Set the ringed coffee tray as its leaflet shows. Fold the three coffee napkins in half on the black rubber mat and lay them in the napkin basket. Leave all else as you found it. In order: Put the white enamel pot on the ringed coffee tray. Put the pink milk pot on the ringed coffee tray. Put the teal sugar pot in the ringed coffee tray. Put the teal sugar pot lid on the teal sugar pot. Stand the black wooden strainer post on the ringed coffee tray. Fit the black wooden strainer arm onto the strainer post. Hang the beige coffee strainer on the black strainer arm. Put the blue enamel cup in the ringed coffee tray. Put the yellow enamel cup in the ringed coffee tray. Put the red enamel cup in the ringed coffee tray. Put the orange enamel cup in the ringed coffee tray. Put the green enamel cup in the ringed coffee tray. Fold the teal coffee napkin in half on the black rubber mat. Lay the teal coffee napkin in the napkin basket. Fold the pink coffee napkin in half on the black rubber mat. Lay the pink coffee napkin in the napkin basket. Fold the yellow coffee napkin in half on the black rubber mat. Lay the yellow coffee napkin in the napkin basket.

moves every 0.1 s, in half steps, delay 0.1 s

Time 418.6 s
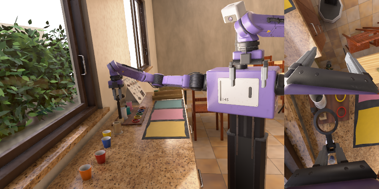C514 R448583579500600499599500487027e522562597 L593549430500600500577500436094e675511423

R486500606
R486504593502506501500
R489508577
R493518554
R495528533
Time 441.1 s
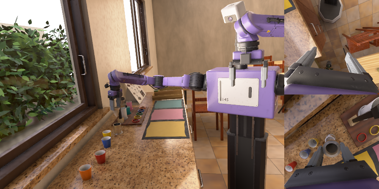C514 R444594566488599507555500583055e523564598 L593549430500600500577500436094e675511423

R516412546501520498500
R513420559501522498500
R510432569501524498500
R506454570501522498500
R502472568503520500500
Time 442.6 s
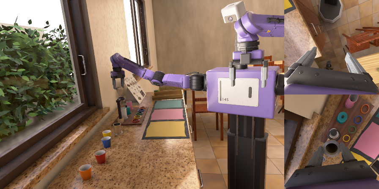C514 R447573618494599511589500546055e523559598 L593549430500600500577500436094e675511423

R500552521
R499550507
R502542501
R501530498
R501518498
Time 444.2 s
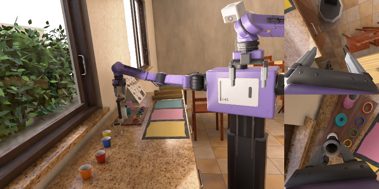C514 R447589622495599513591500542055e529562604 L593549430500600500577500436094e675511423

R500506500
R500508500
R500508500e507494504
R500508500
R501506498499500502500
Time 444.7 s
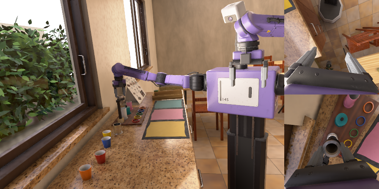C514 R447590622495599513591500542055e529561605 L593549430500600500577500436094e675511423

R501506498
R500508500
R500508500
R500508500
R500508500
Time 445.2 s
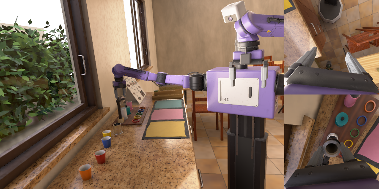C514 R447592622494599512591500542055e530562606 L593549430500600500577500436094e675511423

R500508500
hold
R500498500
hold
hold
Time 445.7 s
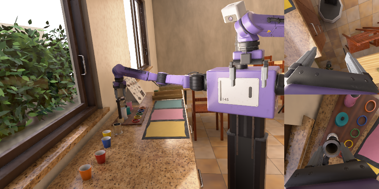C514 R447592622494599512591501542055e530562606 L593549430500600500577500436094e675511423

hold
hold
hold
R500500500500500500520
hold
hold
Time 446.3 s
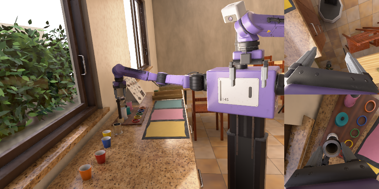C514 R447592622494599512591500542074e530562606 L593549430500600500577500436094e675511423

hold
hold
R501500498
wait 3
R500490500500500500505
R500478500
R500454497
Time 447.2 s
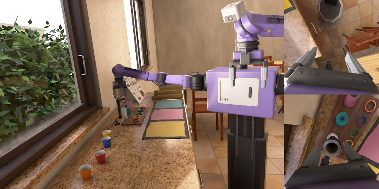C514 R447592622494599512591500542080e530561605 L593549430500600500577500436094e675511423

R501438490500496500500
R500442460502484501500
R499460431503472503500
R497482408504464501500
R498498401503462500500
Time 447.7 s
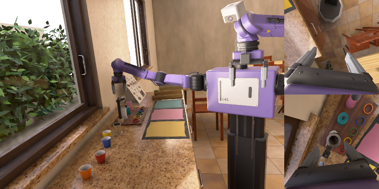C514 R447581614491599512585501552080e528561604 L593549430500600500577500436094e675511423

R496508397502460501500
R497510395502460501500
R499510397500460503500
R499508397500460503500
R497510395502460501500
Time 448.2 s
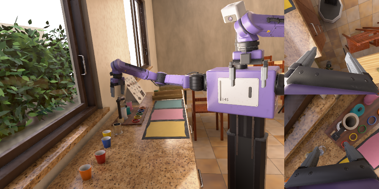C514 R446582591486598511565501576080e528561604 L593549430500600500577500436094e675511423

R496510394502460501500
R493514394502460501500
R492518396500460503500
R489526393500460503500
R486530393500460503500
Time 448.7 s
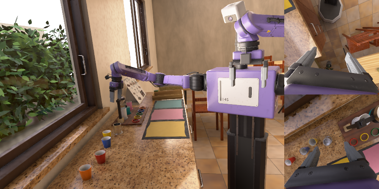C514 R445585567481598508538500592080e523561599 L593549430500600500577500436094e675511423

R482536392500460503500
R478542394500462503500
R475550397499464504500
R471554402499466504500
R468558405499466504500
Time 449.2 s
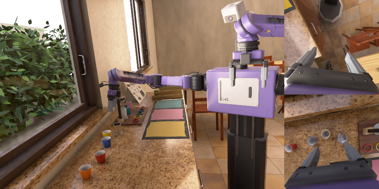C514 R440595542478598502509500600080e517562589 L593549430500600500577500436094e675511423

R467560406499468504500
R469564407499468504500
R469566410499470504500e474518438 Le500500500
R474570425499476504500e480522446
R480576443499482504500e487522460
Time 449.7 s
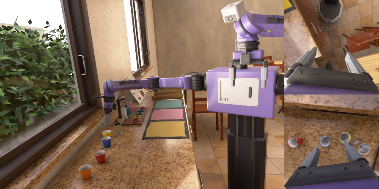C514 R433607523476597497485500599080e511563578 L593549430500600500577500436094e675511423

R488574468e492522475
R493570486499494502500
R497558497499498502500
R499548502
R500532503
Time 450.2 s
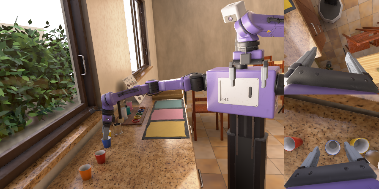C514 R430624515475597494477500597080e509568571 L593549430500600500577500436094e675511423

R502520501
hold
R500504500
hold
hold
hold
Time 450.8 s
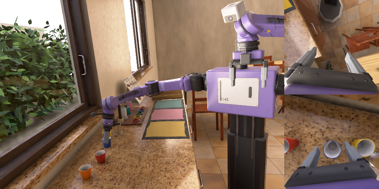C514 R430628515475597494477500597080e509569571 L593549430500600500577500436094e675511423

R500508500
R502516501
R500520503
R499518502
hold
hold
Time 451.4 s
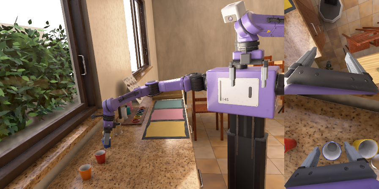C514 R430632515475597494477500597080e509570571 L593549430500600500577500436094e675511423

hold
R500500500500500500496
hold
R500500500500500500496
hold
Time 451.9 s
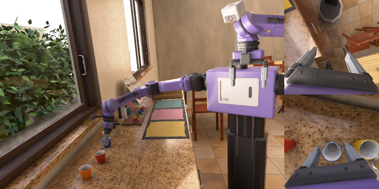C514 R430632515475597494477500597072e509570571 L593549430500600500577500436094e675511423

R502500501500500500496
hold
R500500500500500500496
hold
R500498500500500500496
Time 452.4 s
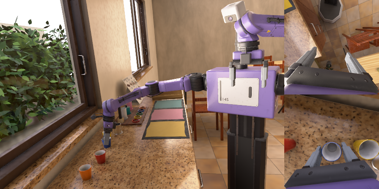C514 R430632515475597494477500597064e509570571 L593549430500600500577500436094e675511423

hold
R500498500500500500496
R501500498
R501500498500500500496
hold
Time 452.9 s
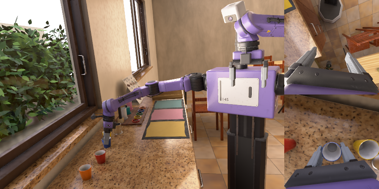C514 R430632515475597494477500597055e509570571 L593549430500600500577500436094e675511423

R500500500500500500496
hold
R500500500500500500505
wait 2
R500490500
R500476500
R500452500
R502430501
R509410511500504500500
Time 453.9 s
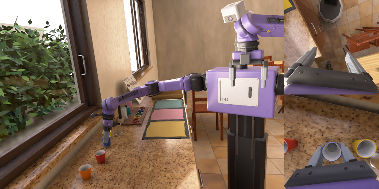C514 R430627515475597494477500597055e509568572 L593549430500600500577500436094e675511423

R520402525500508500500
R539420549500516500500
R557446572501522498500
R568472590501528498500
R571486595500530497500
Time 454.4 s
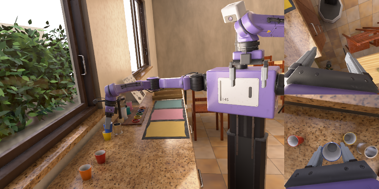C514 R438609525474596497487500599055e515563586 L593549430500600500577500436094e675511423

R573494596500530497500
R576498596500530497500e568492584
R576498596501530498500e573486578
R574496598501530498500
R570496599501530498500
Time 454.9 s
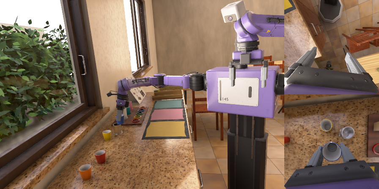C514 R454608547473596502511500599055e530561606 L593549430500600500577500436094e675511423

R566496601501530498500
R561500604500532497500
R557500609500532497500
R550502611501530498500
R544502614501530498500
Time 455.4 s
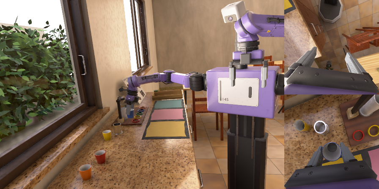C514 R468607570475597508534501594055e550559618 L593549430500600500577500436094e675511423

R537502616501530498500
R532502617500530500500
R526504617500530500500
R525504619500530500500
R522504619501528498500
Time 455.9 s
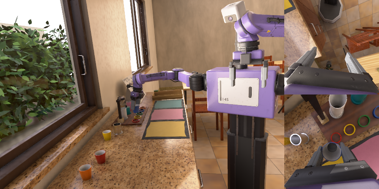C514 R476608597478597514555501583055e566559623 L593549430500600500577500436094e675511423

R522504619501528498500
R521504618501528498500
R518504618502530501500
R515506618502530501500e521512503
R514508620502530501500
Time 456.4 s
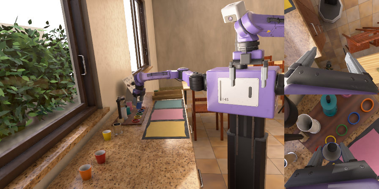C514 R480609624482597519573500569055e574559624 L593549430500600500577500436094e675511423

R511510617500530500500
R506512616500530500500
R503512610500528500500
R502516599502526501500
R500530577503520500500e480520499
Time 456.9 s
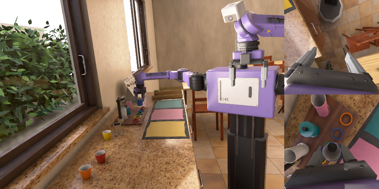C514 R482612651487597521587500550055e571561624 L593549430500600500577500436094e675511423

R500544550503514500500
R499548526
R498544509
R500532500
R500522497
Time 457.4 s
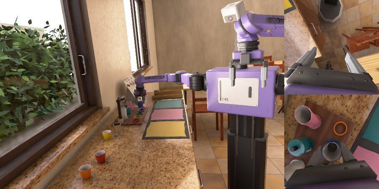C514 R482622660490597523590500543055e569565624 L593549430500600500577500436094e675511423

hold
hold
hold
R500500500
R500502500
R502506501
